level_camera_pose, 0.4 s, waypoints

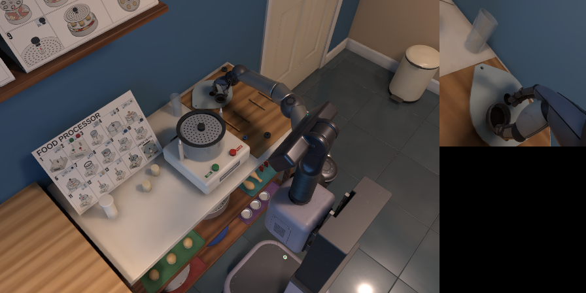R 8 1196 1218, 0 100 -1, -72 1 69, 46, tips 12 11 105, 20 69 106, 6 69 106, -8 34 55. Base. Camera 1257, 0 80 61, 100 0 0
R502799554500600499428501569046t500500500i500500500m500500500r500500500 B500500500

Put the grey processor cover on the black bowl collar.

R502805555500600500427500568070t500488500i500511500m500512500
